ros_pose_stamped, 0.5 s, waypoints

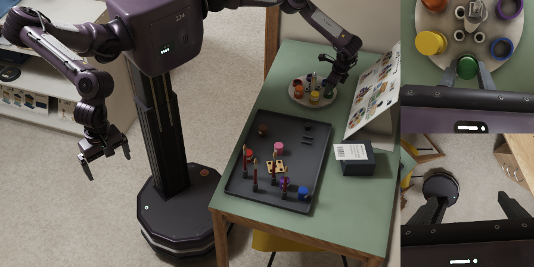R 424 -419 429, 0 0 -100, 0 -100 0, 110. L 323 623 53, -23 -8 -97, -36 93 1, 35. Base. Camera 1310 -626 1447, -59 35 -73, 57 82 -8
right_pose: {position: {x: 0.4242, y: -0.4188, z: 0.4294}, orientation: {x: -1.000, y: 0.000, z: 0.001, w: 0.000}}
right_gripper: {position: 0.1100}
left_pose: {position: {x: 0.3226, y: 0.6227, z: 0.0531}, orientation: {x: 0.180, y: -0.976, z: 0.019, w: 0.119}}
left_gripper: {position: 0.0346}
base: {forward: 0.0000, left: 0.0000, turn_left: 0.000}

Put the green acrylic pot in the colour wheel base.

right_pose: {position: {x: 0.4246, y: -0.4187, z: 0.4296}, orientation: {x: -1.000, y: 0.000, z: 0.000, w: 0.000}}
left_pose: {position: {x: 0.3233, y: 0.6229, z: 0.0526}, orientation: {x: 0.176, y: -0.977, z: 0.018, w: 0.118}}
left_gripper: {position: 0.0466}
base: {forward: -0.0001, left: 0.0003, turn_left: 0.000}
